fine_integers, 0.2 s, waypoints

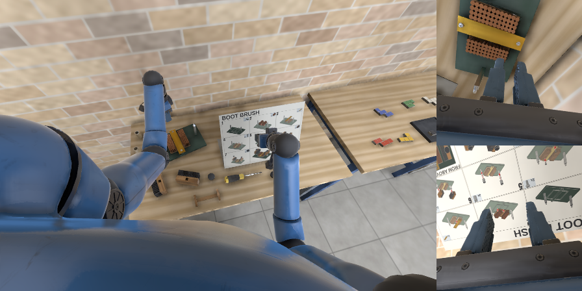R 541 -47 254, 60 22 -77, -34 94 0, 48. L 567 429 189, 0 0 -100, 62 79 0, 18. Base. Head 17 59. Camera 95 19 875, 49 15 -86, 29 -96 0
54122,-4711,25379,-4205,24162,1576,4845,56662,42939,18941,-10285,-29642,-24,1756,0,0,0,2922,10360

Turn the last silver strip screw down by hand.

54137,-4697,25404,-4205,24161,1576,4845,55719,42031,18080,-3882,-31128,-19,1755,-1,9,1,2922,10360
